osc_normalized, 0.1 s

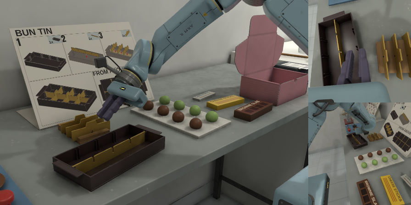R 525 441 87, -7 78 -62, 100 9 1, 12. Camera -94 827 369, 71 -63 -33, -66 -75 2

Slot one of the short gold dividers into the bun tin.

[0.118, -0.011, 0.004, 0.016, -0.013, -0.033, 0.42]
